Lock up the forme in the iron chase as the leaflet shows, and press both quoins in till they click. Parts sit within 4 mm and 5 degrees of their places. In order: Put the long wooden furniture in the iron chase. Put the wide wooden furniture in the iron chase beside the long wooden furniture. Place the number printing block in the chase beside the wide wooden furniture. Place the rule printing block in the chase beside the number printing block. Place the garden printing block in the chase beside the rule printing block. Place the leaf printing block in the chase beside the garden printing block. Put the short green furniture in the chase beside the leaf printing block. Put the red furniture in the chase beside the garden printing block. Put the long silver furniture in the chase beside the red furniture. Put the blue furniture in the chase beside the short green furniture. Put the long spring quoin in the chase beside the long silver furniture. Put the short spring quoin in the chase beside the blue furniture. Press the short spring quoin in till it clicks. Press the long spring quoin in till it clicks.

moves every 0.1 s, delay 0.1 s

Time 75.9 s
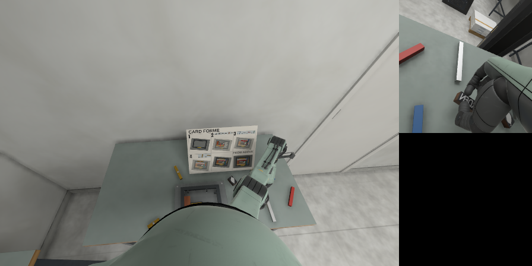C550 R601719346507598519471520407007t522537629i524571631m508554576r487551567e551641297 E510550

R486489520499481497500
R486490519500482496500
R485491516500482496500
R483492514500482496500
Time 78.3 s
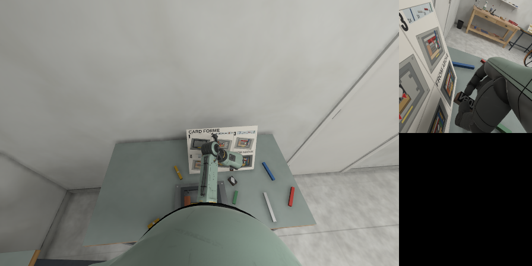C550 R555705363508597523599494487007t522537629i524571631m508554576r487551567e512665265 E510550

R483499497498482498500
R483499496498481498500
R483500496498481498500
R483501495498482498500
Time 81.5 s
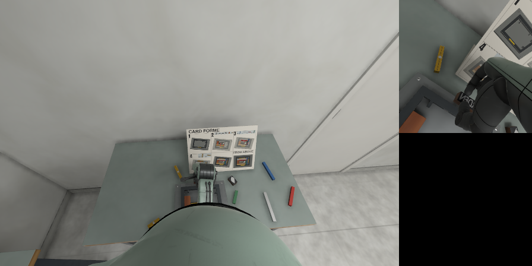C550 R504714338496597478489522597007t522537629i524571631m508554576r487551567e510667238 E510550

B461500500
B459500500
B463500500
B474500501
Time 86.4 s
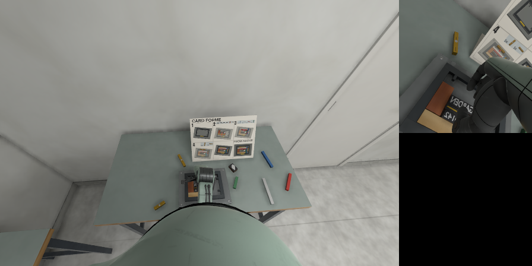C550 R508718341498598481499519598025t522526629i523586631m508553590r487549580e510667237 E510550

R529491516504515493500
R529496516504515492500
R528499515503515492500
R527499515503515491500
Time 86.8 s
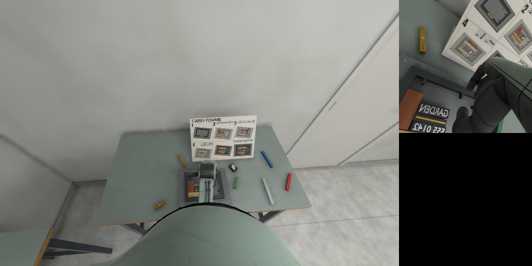C550 R519715347503599486520513597025t522526629i523586631m508553590r487549580e510668239 E510550

R526499515502515491500
R525500514502515491500
R525501515502516490500
R525501515501516490500
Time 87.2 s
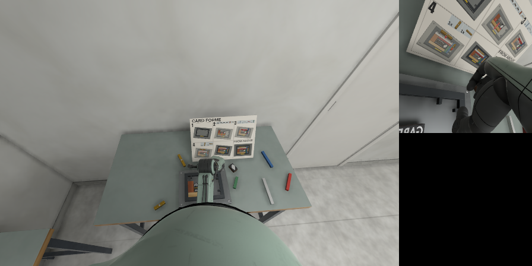C550 R532715355514598487546505588025t522526629i523586631m508553590r487549580e511667248 E510550

R525501516500515490500
R526501516499514490500
R528502517499515490500
R530503518499515490500
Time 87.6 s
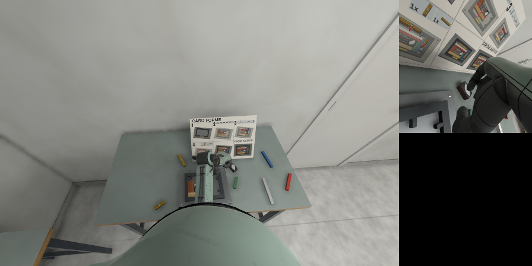C550 R545715362524595482566498575025t522526629i523586631m508553590r487549580e511666260 E510550

R531505519498514491500
R530507519497513492500
R528509517497512493500
R520512512498508495500
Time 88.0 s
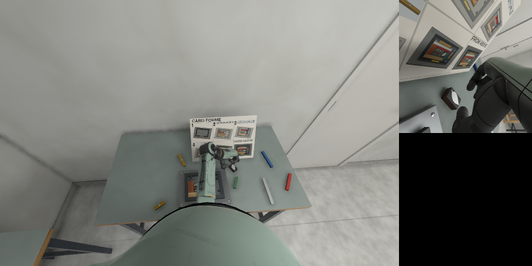C550 R557718368530592474578492562025t522526629i523586631m508553590r487549580e512663273 E510550

R511513506499504497500
R504509501
hold
hold
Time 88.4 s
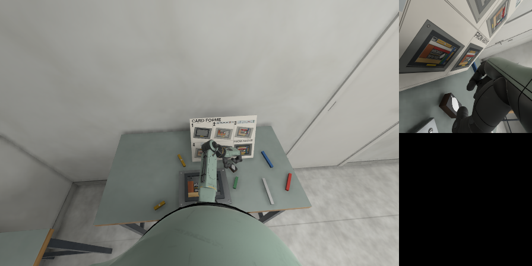C550 R561722371532590471581490558025t522526629i523586631m508553590r487549580e514659282 E510550

R500500500500500499500
hold
hold
R500509500
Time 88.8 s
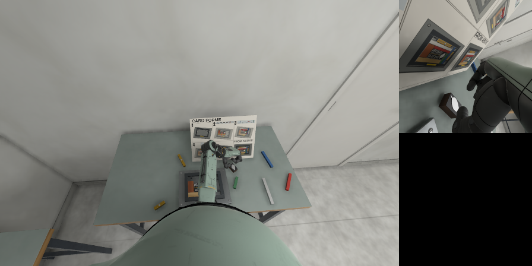C550 R561722371532590471581489558025t522526629i523586631m508553590r487549580e513659281 E510550

R499516499
R499518499500500501500
R500516500
R500513499
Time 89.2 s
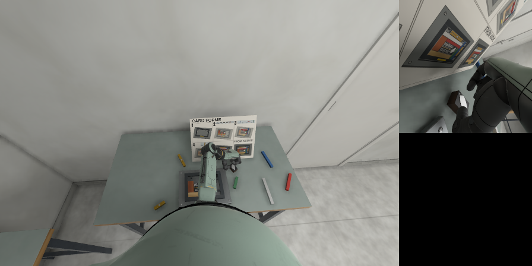C550 R561729371532590471581490557025t522526629i523586631m508553590r487549580e514659283 E510550

R500510500
R500505500
hold
hold
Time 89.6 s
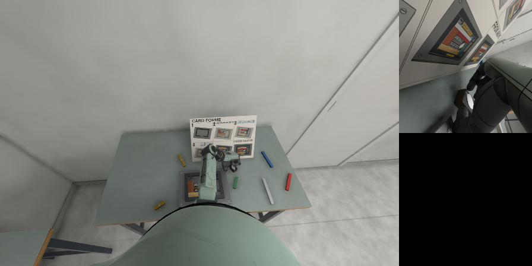C550 R561732370532590471581490558025t522526629i523586631m508553590r487549580e514659283 E510550

Rt500504500i500496500
Rt500505500i500495500
Ri500495500
Rt500503500i501495500
Ri501495500
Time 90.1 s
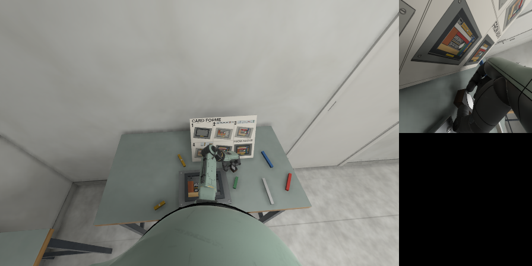C550 R561732370532590471581490558018t522530629i523582631m508553590r487549580e514659283 E510550

Rt500497500i500499500
Rt500500499i500498499m500500499r500500499
Rt501503498i501496498m500499496r500500496
Rt501506498i501494497
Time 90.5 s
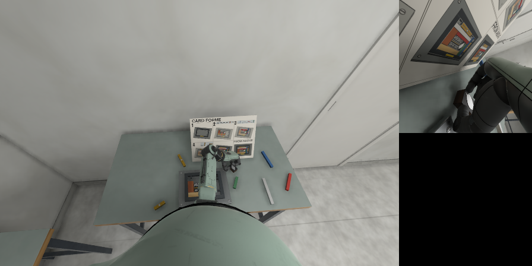C550 R561732371532590471581490558018t522529629i523579630m508553589r487549579e514659283 E510550

Ri501495498m500500496r500500496
Rt500506499i501493498m500500496r500500497
Rt500506498m500500496r500500497
R500498500m500500496r500500497
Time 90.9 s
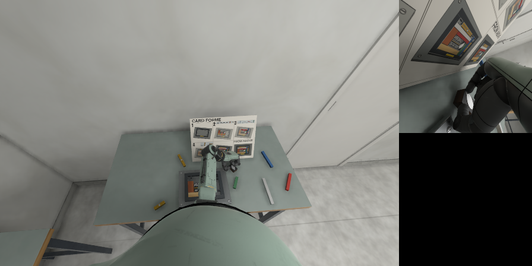C550 R561732371532590471581490558015t523531629i523579630m508552584r487549574e514659283 E510550

R500495500m500500496r500501497
R500491500
R500488500i501492497m500500496r500501497
R500486499
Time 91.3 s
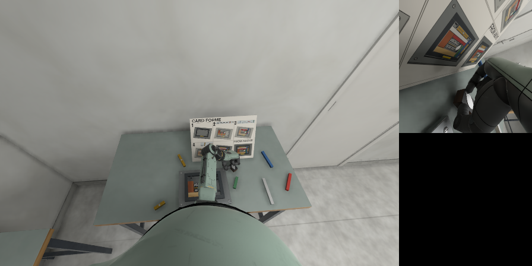C550 R561729370532590471581490558015t523532629i523579631m508552579r487550571e514659282 E510550

R500486499m500501498r500501497
R500490500
Rm500502499r500502499
R500499500
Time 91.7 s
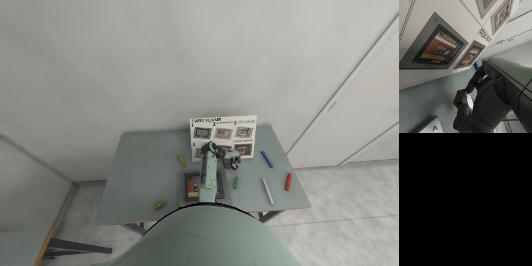C550 R561724370531590471581490558015t523532629i523579631m508553577r487551568e514660281 E510550

hold
hold
R499492500502497500500
R498486500504494500500
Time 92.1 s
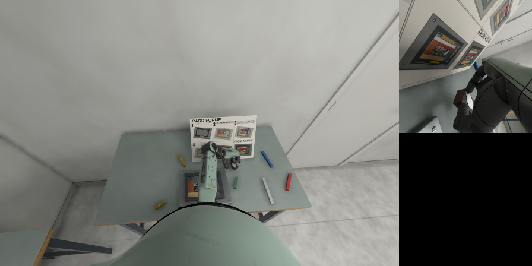C550 R561722370532591473580490559016t523532629i523579631m508554576r487552568e513660280 E510550

R496485500507490501500
R494487500509486502500
R493488499510485503500
R493489499509485503500
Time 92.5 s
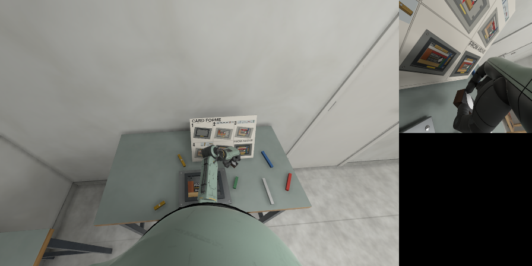C550 R559717371533594487570485570016t523532629i523579631m508554576r487552568e513663270 E510550

R492490498509484502500
R491491497509484502500
R491492495508483502500
R491492494507483501500
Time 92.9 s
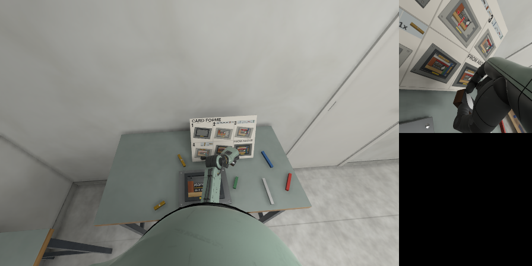C550 R554712371530595510549476584016t523532629i523579631m508554576r487552568e512667253 E510550

R490494493507483501500
R490495493506483501500
R490496492505483501500
R490497492504482500500
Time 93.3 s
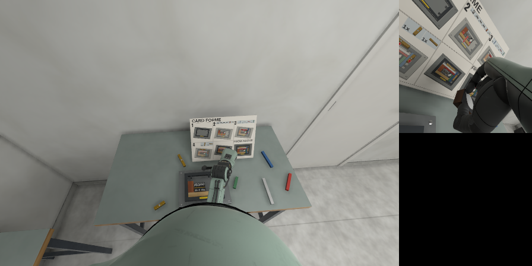C550 R550709368524594525526469591016t523532629i523579631m508554576r487552568e510668242 E510550

R491497491504482499500
R491497491503483499500
R490498491501483499500
R490498491501482498500
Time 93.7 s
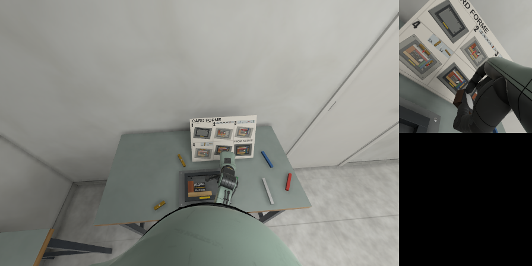C550 R546708365519592534504465593016t523532629i523579631m508554576r487552568e509667237 E510550

R490499490500482497500
R490500490499482496500
R490500490499482496500
R490500490498482496500
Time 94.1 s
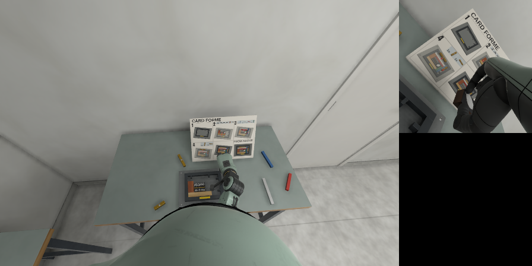C550 R541707361514591539476465591016t523532629i523579631m508554576r487552568e507667235 E510550

R490501490497482495500
R489501490497483494500t499505498
R490501489497483494500
R490502489496482494500
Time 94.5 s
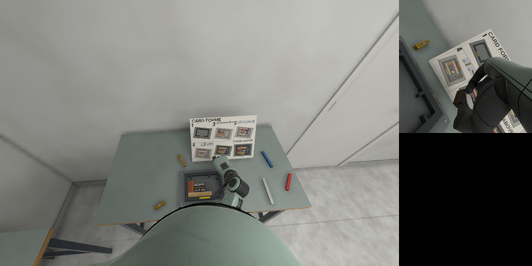C550 R536707357512591540451471582016t522532629i523579631m508554576r487552568e507667236 E510550

R490503489496482495500
R491503489496483495500
R491503489497483495500
R491504488497483495500
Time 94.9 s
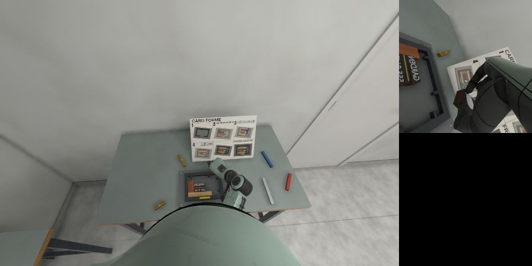C550 R532708352510591539428479567016t522532629i523579631m508554576r487552568e508667238 E510550

R491504487496482495500
R491504488496482496500
R491505488497482497500
R492506488497482498500
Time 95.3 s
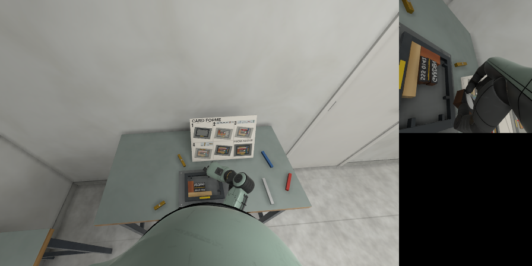C550 R527710346505592538410488542016t522532629i523579631m508554576r487552568e510668242 E510550

R492506487496482499500
R492506487496482500500
R493507487497482500500
R493509487497482501500
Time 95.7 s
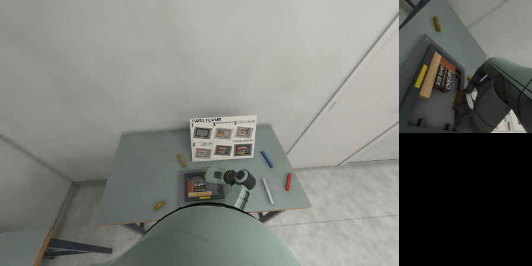C550 R524712340498593536403490520016t522532629i523579631m508554576r487552568e512668245 E510550

R493510488497483502500
R494511490497485503500
R496513493497489502500
R498513497498493501500
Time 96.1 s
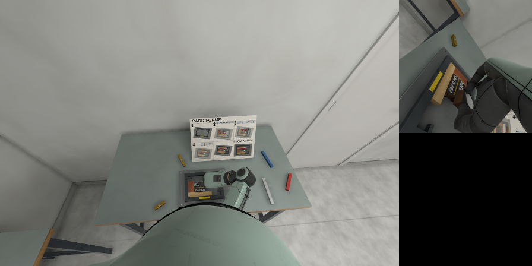C550 R521717335487594531401487496016t522532629i523579631m508554576r487552568e515667249 E510550

R499508499
R500502500500499500500
hold
hold
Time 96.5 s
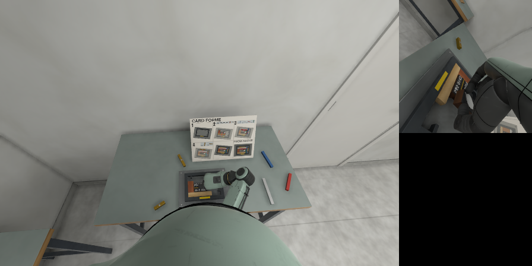C550 R520720335485594529401487492016t522532629i523579631m508554576r487552568e516667251 E510550

R501503501498501500500
R501506502497503500500
R501508502
R500510500
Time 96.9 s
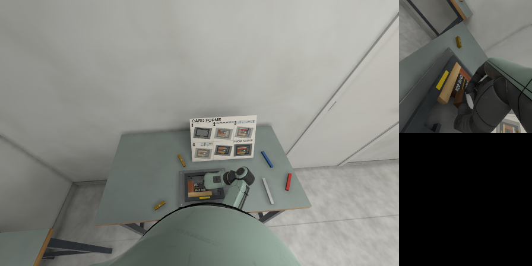C550 R521722335486595527401487495016t522532629i523579631m508554576r487552568e516667252 E510550

R500511499
R500511499
R498507498
R496502496
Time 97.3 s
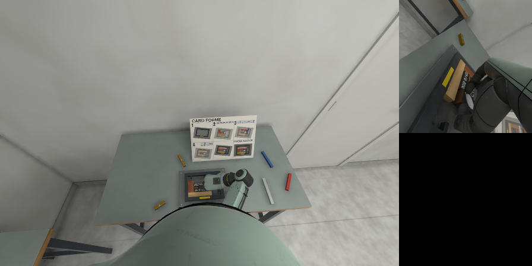C550 R521727335486595527401487495016t522532629i523579631m508554576r487552568e516667252 E510550

R496499496
R498500497
hold
hold
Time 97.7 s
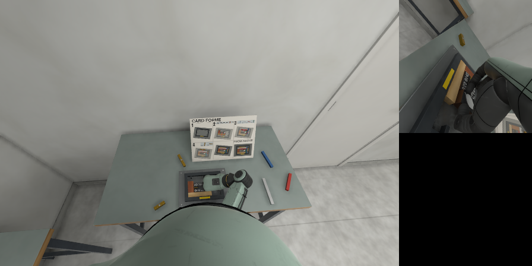C550 R520727334486595528401487495016t522532629i523579631m508554576r487552568e516667251 E510550

Rt500502499i501496498
Rt500499500i500499500
Ri500501500
Rt500499500
Rt500499500i500502500
Rt500498500i500503500
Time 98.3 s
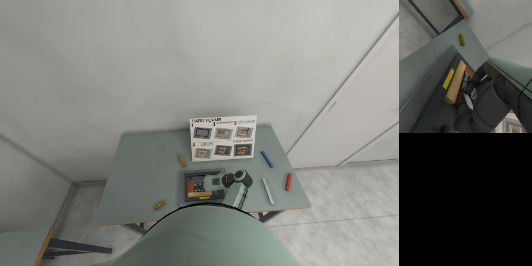C550 R520727334486595527401487495017t522531629i523579631m508554576r487552568e516667251 E510550

Rt500497500i499505500
Rt500498500i499505500
Ri499506501
hold
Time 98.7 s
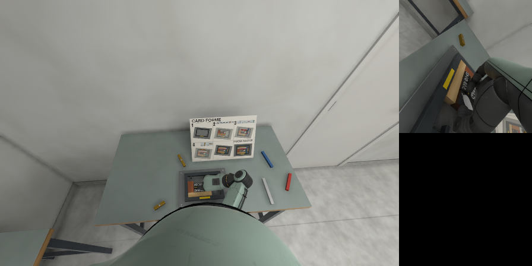C550 R520727334486595527401487495021t522528629i523583630m508554576r487552568e515667251 E510550

R499500499
hold
R500495499
R500485499i500500501
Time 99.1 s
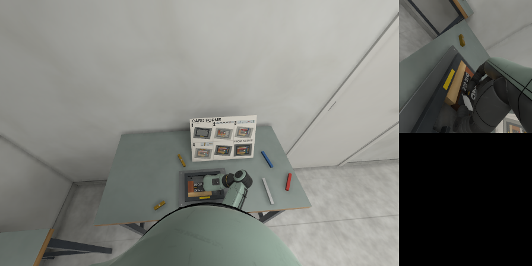C550 R520727334486595527401487495023t522528629i522586631m508554576r487552568e516667251 E510550

R507477501501503498500i500499500m500499502r500499502
R518474502503507493500i500498499m500499506r500498506
R530479503504511491500m500500507r500497508
R541490505504514491500m500500507r500498508
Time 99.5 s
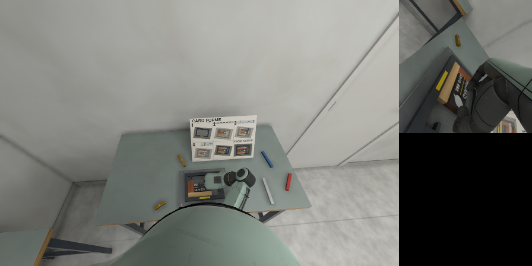C550 R524718334492595530400492500022t522528629i522585631m508553578r487551570e515667249 E510550

R549499507502515494500i500499500m500500507r500499506
R552504508499515497500m500499506
R551507509497513499500
R547510508495511501500m500499502r500500501
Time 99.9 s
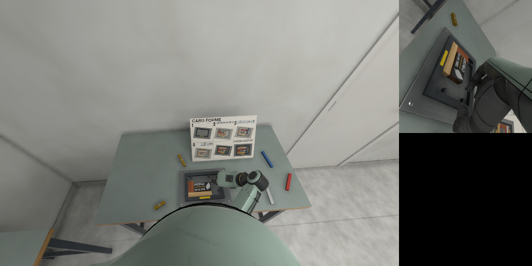C550 R544716337507594533402500521021t522528629i522584631m508553587r487549579e518667251 E510550

R535513506494508502500
R520515503496505501500
R509513501498503499500
R502506500499501499500
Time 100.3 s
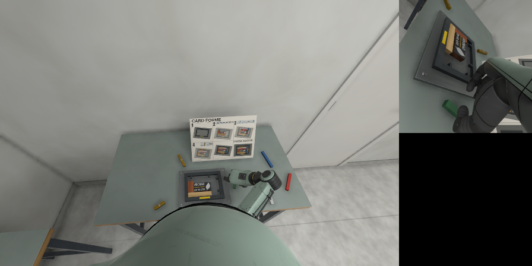C550 R560721340508597525406499533021t522528629i522584631m508552589r487549579e526665258 E510550

hold
R500500500
hold
R501505501t500504500i500496500
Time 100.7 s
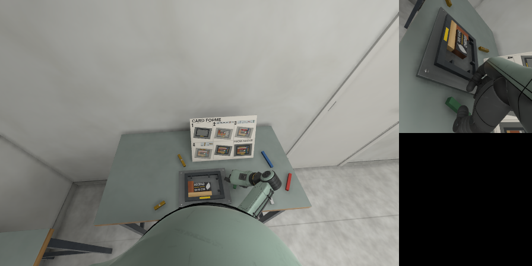C550 R561723340509597524406500534021t522528629i522584631m508552589r487549579e527665259 E510550

R501512501t501505500i501495500
R501517501i501495500
R501517501t500503500
R501515501
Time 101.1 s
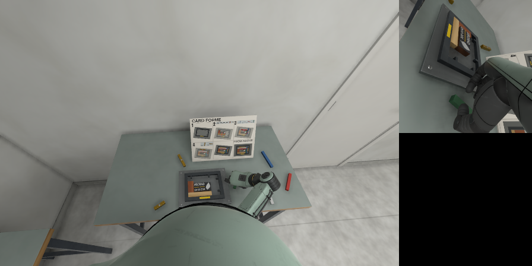C550 R561729340509597524406500534014t522533629i523579631m508552589r487549579e528665259 E510550

R500512500t500498500
R500508500t500499499i500497499m500500499r500500499
Rt500499500i499500500m500500501r500499500
Ri500499500
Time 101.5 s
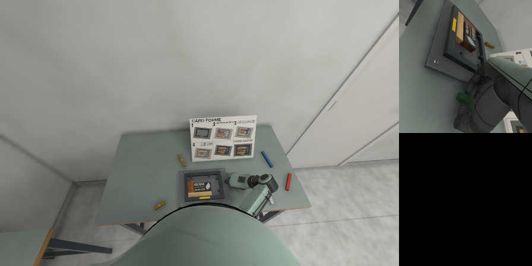C550 R561733340508597524406500534014t522532629i524578631m508552589r487549579e528664260 E510550

Rt500502500i500501500r500500501
hold
Rt500503500i500497500
Rt500505500i500495500
hold
Ri501495500
